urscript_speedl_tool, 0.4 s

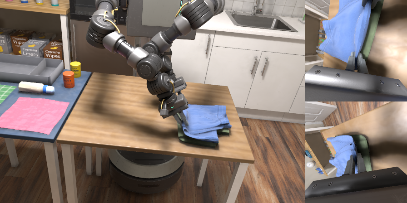R 188 660 912, 58 82 -3, -81 58 4, 9. L 196 660 1052, 55 80 -25, -82 58 5, 9. Base. Camera 723, 5 53 85, 100 -9 0

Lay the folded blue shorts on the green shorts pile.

speedl(in_tool([0.002, 0.010, 0.005, -0.14, -0.01, 0.00]), a=5) # right
rq_move(242) # right
speedl(in_tool([0.000, 0.010, 0.005, -0.13, 0.01, -0.04]), a=5) # left
rq_move(242) # left
set_base([0.000, 0.000, 0.000])
